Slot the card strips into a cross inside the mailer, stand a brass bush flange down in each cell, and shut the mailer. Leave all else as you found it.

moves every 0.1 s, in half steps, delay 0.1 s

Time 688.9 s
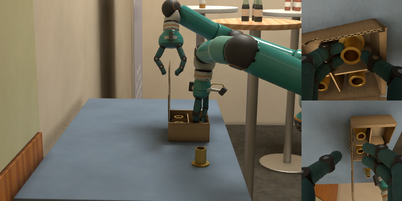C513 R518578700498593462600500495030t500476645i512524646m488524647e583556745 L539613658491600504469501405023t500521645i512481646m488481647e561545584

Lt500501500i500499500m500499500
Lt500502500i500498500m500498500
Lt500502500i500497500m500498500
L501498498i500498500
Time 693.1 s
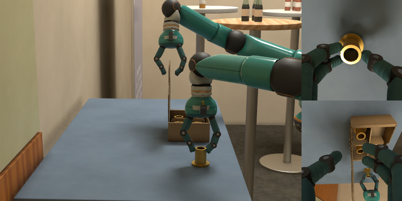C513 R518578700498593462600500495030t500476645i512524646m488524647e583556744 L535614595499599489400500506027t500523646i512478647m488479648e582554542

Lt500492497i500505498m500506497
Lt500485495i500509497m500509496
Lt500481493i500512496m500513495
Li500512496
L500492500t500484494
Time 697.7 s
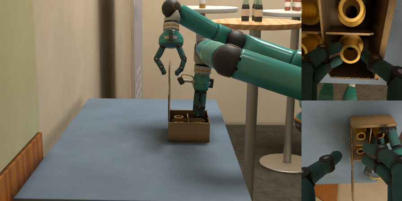C513 R518578699498593463600500495030t500476645i512524646m488524647e583556744 L541613680490599500505500600027t500522646i512477647m488478647e556553606

L500488500
L500474500t500501500i500501500
L498458493t500501500m500499500
L495450482501502498500
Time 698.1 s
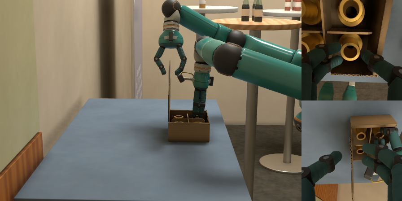C513 R518578700498593462600500495030t500476645i512524646m488524647e583556744 L541610680490600500505500600029t500523646i512476647m488478647e556552606

L488464463499504496500
L484488447500504494500
L486502450500504494500i500499500
L489502466
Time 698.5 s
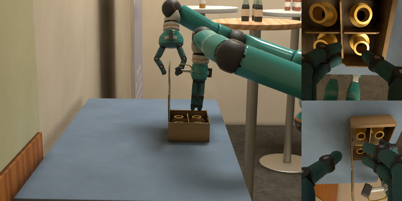C513 R518578700498593462600500496030t500476645i512524646m488524647e583556744 L539603673493600500508500600030t500524646i512477647m488477647e557550599

L496500484
L499500496501500498500
hold
hold
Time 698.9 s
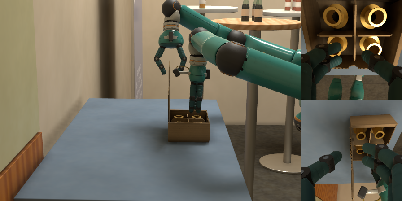C513 R518578700498593462600500495030t500476645i512524646m488524647e583556744 L538603668495600501509500600030t500524646i512476647m488477647e557551595

L503490488500492500500e505488489
L508478473500480500500e510480474
L514462454502466499500e516474453
L516454440505454497500
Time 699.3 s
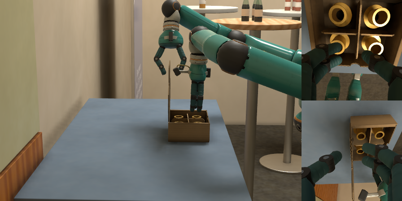C513 R518578700498593462600500495030t500476645i512524646m488524647e583556744 L538601665495600501502499600030t500524646i512476647m488477647e558549592

L510446436505448497500
L502446442503448497500
L493446452504448495500
L485450460504448495500
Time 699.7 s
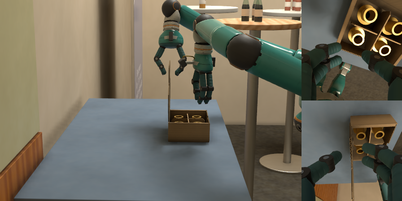C513 R518578699498593462600500496030t500476645i512524646m488524647e583556744 L540590652496600503466496594031t500524646i512476647m488477647e562543580

L477452466504446495500
L471456471504446495500
L463464477503446497500
L458472481501448496500
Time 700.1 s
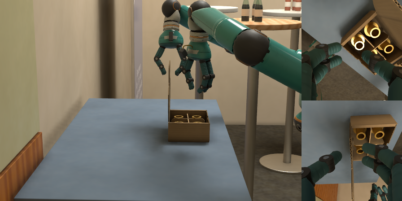C513 R518578699498593462600500495030t500476645i512524646m488524647e583556744 L536579645498600505431495573031t500524646i512476647m488477647e566540575

L452480486502448494500e502488515
L448488491504448495500
L445500496503448497500
L442510498501448496500
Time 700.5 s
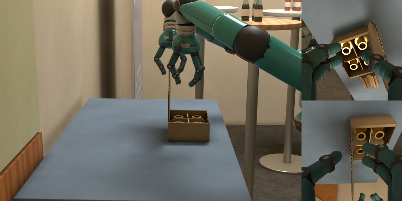C513 R518578700498593463600500495030t500476645i512524646m488524647e583556744 L526575641500600507408497540031t500524646i512476647m488477647e566538578

L448514499501456496500
L459512498503466497500
L479506500502482499500
L494502500500494500500
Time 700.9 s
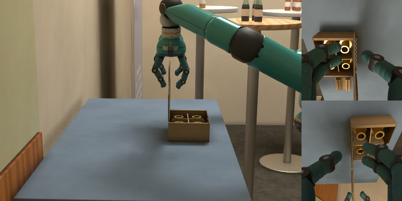C513 R518578700498593463600500495030t500476645i512524646m488524647e583556744 L515577641501600509400500508031t500524646i512476647m488477647e563540583

hold
hold
R501514504500502500500t500503500i500496500m500496500 L500516500t500495500i500504500m500505500
R500528508t500504500m500495500 L500532500i500505500
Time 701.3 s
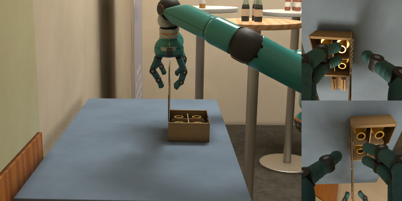C513 R518578699498593462600500496030t500476645i512524646m488524647e583556744 L514577641501600509400500505031t500524646i512476647m488477647e563540584

R500542508500502500500t500504500i500496500 L500544500t500495500i500505500m500506500
R501546504t500504500i500496500m500495500 L500548500t500495500i500505500m500506500
R500540500t500504500i500496500m500495500 L500538500t500495500i500505500m500506500
R500526500t500504500i500496500m500495500 L500526500t500495500i500505500m500506500
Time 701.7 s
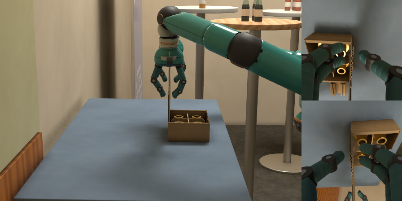C513 R518586701498593463600500494021t500480645i512519646m488519647e583562749 L514585641500600509400500506019t500518646i512481647m488483647e562544581

R500512500t500504500i500496500m500495500 L500512500t500495500i500505500m500506500
Rt500504500i500496500m500495500 Lt500495500i500505500m500506500
Rt500504500i500496500m500495500 Lt500495500i500505500m500506500
Rt500504500i500496500m500495500 Lt500495500i500505500m500506500
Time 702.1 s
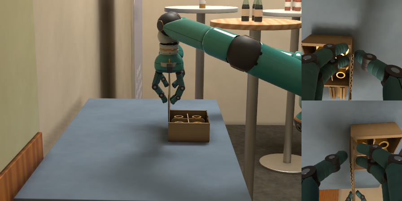C513 R518590701498593462600500494011t500485645i512515646m488513647e583564750 L514589641500600509400500506006t500512646i512487647m488490647e562545580

Rt500504500i500496500m500495500 Lt500494500i500505500
Rt500504500i500495500m500495500 Lt500500499i500505500m500501499
Rt500504500i500495500m500496500 Lt500496498i500502499m500505498
R500500500501504498500t500499500i500495500m500499500 L500502500501496498500t500490495i500506497m500510496
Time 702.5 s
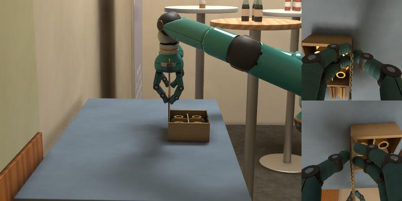C513 R518590701498593462600500494002t500489645i512510646m488508647e583564750 L514589641500600509400500506000t500509647i512492647m488492648e562545580

R502500501499510496500t500501500i500499500m500498499 L502500501499490496500t500483492i500509495m500514494
R507500498498520493500t500507497i500497498m500493497 L504500499500478494500t500483491i500510495m500515493
R513500498498532491500t500513494i500493496m500490495e511500520 L511500499500464494500i500510495
R518500497497538489500t500517492i500490495m500487494e515496525 L516500501502458492500t500484492
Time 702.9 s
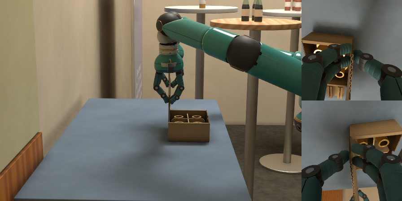C513 R519590701497593462599497486000t500490646i512507646m488507647e584564751 L515589641503600509400503497000t500508645i512493646m488493647e562545580

R522500496495538490500 L518500501503458490500
R523502494493534494500m500486494 L520500502505460491500
R523502492493534496500m500486493 L522502504509462492500
R524502490490532497500 L522502504510464493500
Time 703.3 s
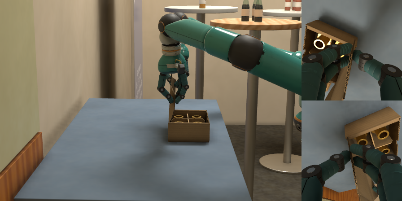C513 R523590700492592461591490460000t500491645i512505645m488507647e588564758 L519589641505599512406509467000t500508645i512494646m488493648e563544577

R524504490490530499500 L523502507514464494500e513496469
R522504488487530502500 L523504507516466496500
R523506486486528504500 L524504509520468497500
R522506483486526506500 L524504511521470500500
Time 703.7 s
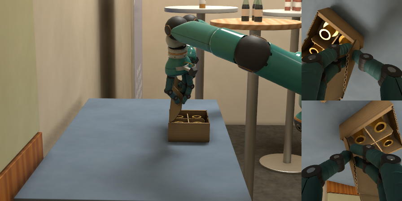C513 R528591698483589457579487441000t500492645i512506646m488507647e593567766 L523590642504597523418517445000t500508645i512493646m488493647e566544570

R520508483483526508500 L520504510522472502500
R518508482482526511500 L519506512524472505500i500513494
R516510482481526513500e533506530 L521508514525472507500
R514510479482524518500 L519508514526472512500
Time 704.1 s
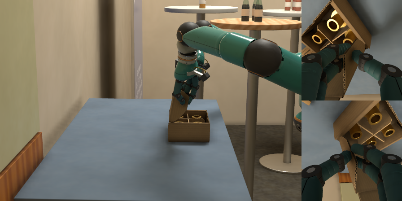C513 R532592695468582452567484427000t500492645i512507646m488506647e600569773 L527591645495592539432525431000t500508645i512491647m488495647e570545560

R514510481482522520500t500513494i500488495m500487494 L519510514527474514500
R511512483481520522500 L519512514526478518500
R511514484483516524500 L517514513527482521500t500485493i500516493m500513494
R510516486483512528500i500486494 L517516511526486524500
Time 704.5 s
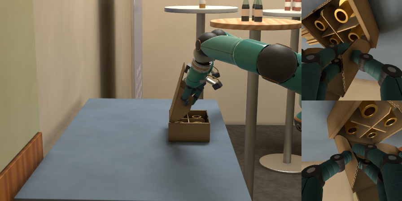C513 R535594691450570449556481419000t500492644i512509646m488506647e607571780 L530593648477582552444533424000t500507645i512489647m488495647e577547550

R512518489483508528500 L516518509524490526500i500518491
R510520493487504531500 L518520509521496529500
R511524497489496536500 L519526506517504534500
R513528500493486540500 L520528504516512538500
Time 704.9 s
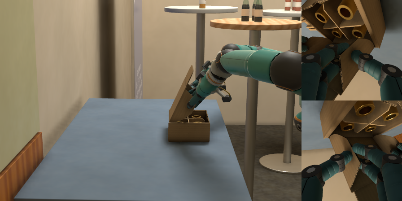C513 R538597688434552447553483417000t500493644i512509647m488506647e614577784 L534596649458566562445535424000t500508645i512489648m488494648e583551542

R512528501496480541500 L518530503514518537500
R510524503502478536500 L516528501507522533500
R507518504510480524500 L513520500495522526500t500485494i500518492m500516492
R503510505513484514500i500485493m500485492 L508514500489520516500
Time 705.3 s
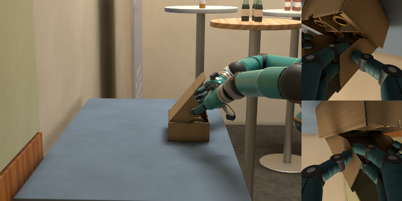C513 R541603689429532438565496424000t500492644i512509647m488507648e623586789 L537601648448549570432526432000t500508645i512489648m488493648e587557537

hold
Rt500512494i500489495m500484491
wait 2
Lt500492497i500511495m500509496
Lt500499500i500501500m500501500
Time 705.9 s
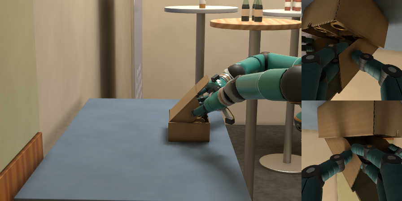C513 R542604690431532435569503428000t500492644i512507646m488507648e625583790 L537602648450549571426518435001t500508645i512487649m488493648e587557536

Lt500501500i500499500m500499500
Lt500503500i500497500m500498500
L500504500499504502500t500503499i500496499m500497499
L501502498t500507500i500494499m500491499
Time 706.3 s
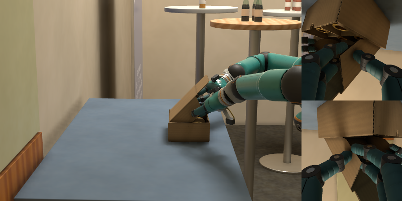C513 R542604690431532435569503428000t500492644i512507646m488507648e625583790 L538602648451549572425518436006t500511645i512485649m488491649e587557536

L510496493489506501500t500517500i500489499m500484499
L521488485479512500500t500525500i500483499m500479499
L520474481470516502500t500517500m500483499
L513468479466520501500t500508500i500492499
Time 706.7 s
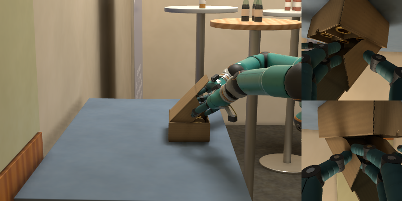C513 R542604690431532435569503428000t500492644i512507646m488507648e625583790 L541601646455556569421511439041t500531645i512472648m488474647e589556535

L506462479463522499500t500501500
L493450475456526500500
L481434473450530500500
L473428479446532499500
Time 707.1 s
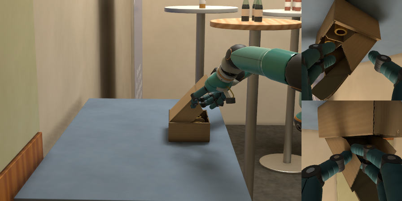C513 R542604690431532435569503428000t500492644i512507646m488507648e625583790 L541592641465575556412495453051t500535645i512467647m488467647e590550537

Rt500512495i500490496m500484491 L471428493446532499500
L470428524446532501500e442434606
L471432556448530501500e442428635
L476444583452526500500e442442654
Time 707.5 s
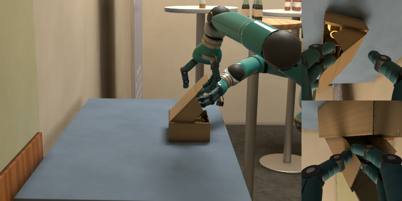C513 R542604690431532435569503428000t500492644i512507646m488507648e625583790 L535576641476592530404482480051t500535645i512467647m488467647e579539553

L484462597458522502500e449464660
L498492598466518502500e465480640
R498500499499498502500 L511514589477512501500e481488615
L511520568485508502500e493494581
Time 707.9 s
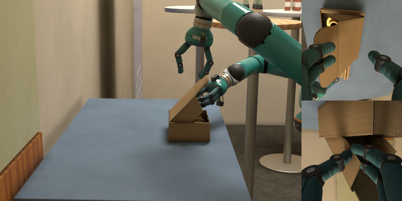C513 R542604690431532435570504428000t500492644i512506646m488507648e624583790 L534571661480598506402480502051t500535645i512467647m488467647e569530585

Rm500483490 L508516544491504502500
L504508522
hold
hold
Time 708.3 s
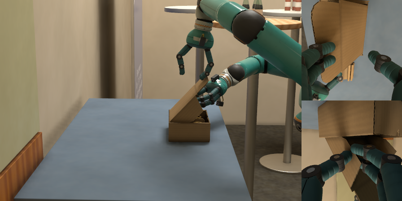C513 R542604690431532435570504428000t500492644i512507646m488507648e624584790 L535573669479598501402479505051t500535645i512467647m488467647e568530598

hold
L508510500
L518520503500498500500
L522528502
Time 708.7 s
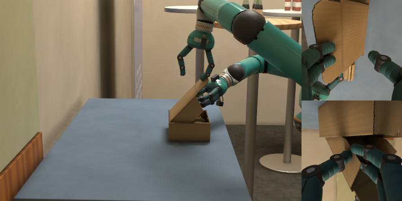C513 R542604690431532435570504428000t500492644i512506646m488507648e624584790 L536575669479598501402479505051t500535645i512467647m488467647e568530598

L522534502500498500500
L516538501m500499500
L510542501
Rt500509496i500492497m500484491 L504542499m500497500
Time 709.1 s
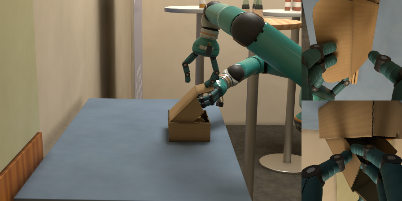C513 R542604690431532435570504428000t500492644i512507646m488507648e624584790 L540581670479598501402479504048t500535645i512469646m488469646e567531596

Rt500508497i500494498m500485491 L500538500i500497501m500497501
Rt500509496i500492497m500484490 L500526500i500495501m500496501
Rt500507498i500494498m500486492
Li500494501m500501500
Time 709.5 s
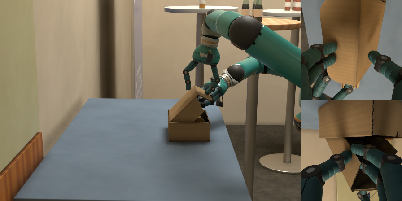C513 R541604690431532435570504428000t500492645i512507646m488506647e624584790 L541587670479598501402479504050t500535645i512469646m488466647e565533596

Rt500507497 Lm500501500
Rt500505498i500496498m500489494 Li500496501
Rt500502499i500498499m500496498
R501500498500498500500t500499500i500501500m500501500 Li500501500
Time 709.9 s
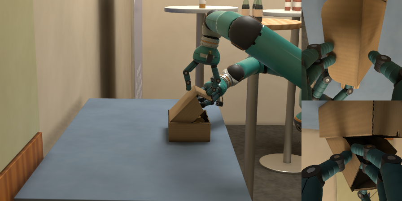C513 R541604690431532435570504428000t500492645i512507646m488507647e624584790 L541587670479598501402479504052t500535645i512464647m488467647e565533596

Rt500498500i500502500m500502500 Li500502500
R500500500t500497500i500504500m500503500 Li500503499
Rt500496500i500505500m500504499
R502500501t500489501i500512501m500512499
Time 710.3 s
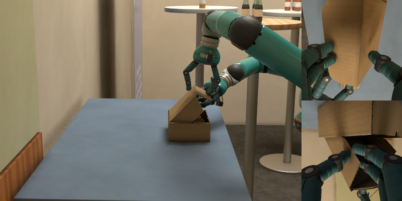C513 R542604690432532434570504429003t500489645i512509646m488510648e624583790 L541587670479598501402479504051t500535645i512466647m488467647e565533596

R513502506t500488500i500511501m500510499 L496502499i500501500
R527502514501502496500t500494500i500506500 L496504499500498500500
R539496537505504485500i500501500m500502500 L494518500m500501500
R542488556507504475500 L491534502500496500500
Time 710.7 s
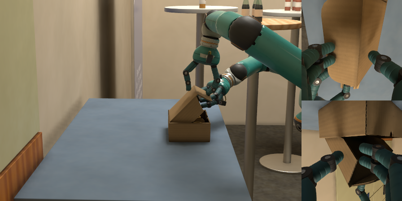C513 R546604692432534435570503429023t500479645i512519646m488519647e627582791 L541588670479598501402479503051t500535645i512467646m488466647e565533596

R526482562508506471500e559408505 L493536502
R510478559507506471500 L497530503m500502500
R503476555507506471500 L498526501i500501501
R503466555508506465500 L498526501
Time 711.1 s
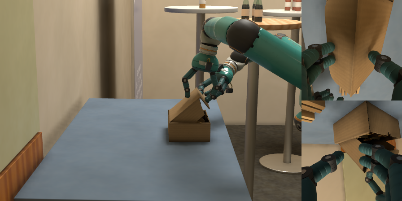C513 R550600705438551440566493425022t500479645i512519646m488519647e639564793 L540594670480598501402480502051t500535645i512466646m488466647e564535596

R502448557512506460500 L494526500
R503446545510506465500 L492526500
R501458532505504474500 L492522500m500503500
R501476519503502484500 L491520502i500502500
